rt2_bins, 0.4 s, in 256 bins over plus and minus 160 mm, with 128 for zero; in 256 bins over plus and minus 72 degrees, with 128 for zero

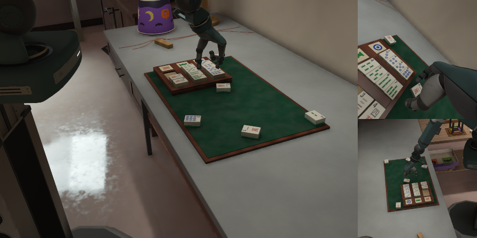R 511 272 966, -19 -5 -98, 88 42 -19, 34, tips 15 13 124, 15 80 125, 7 44 74. Base. Camera 489 -762 1412, -7 84 -53, 100 5 -6

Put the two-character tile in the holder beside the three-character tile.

0 159 115 103 158 124 88 165 128 128 128 128 128 128 128 128 128 128 128 128
